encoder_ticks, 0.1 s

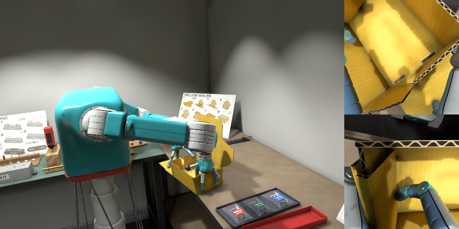R joints 73 43 -89 97 81 -65 13, 432 -150 845, -2 8 -100, 55 83 5, 123, tips 0 -46 123, -5 0 109, 0 90 112, -46 0 123. L joints 48 35 -61 107 61 -63 85, 407 31 871, 12 -51 -85, -97 -22 0, 126, tips 0 92 111, 97 0 107, 0 -78 119, -85 0 115. Torso joints 491. Base. Camera 27 -1158 1461, 26 93 -26, 95 -29 -8
2876,2538,1033,3152,2973,1309,2196,123,0,-46,123,-5,0,109,0,90,112,-46,0,123,2594,2447,1354,3260,2737,1333,3013,126,0,92,111,97,0,107,0,-78,119,-85,0,115,491,0,0,2048

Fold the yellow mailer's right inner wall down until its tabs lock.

2875,2536,1034,3150,2976,1310,2193,121,0,-45,123,-6,0,109,0,91,112,-42,0,123,2574,2442,1352,3248,2730,1368,2998,126,0,90,113,98,0,106,0,-68,123,-79,0,120,490,0,0,2048
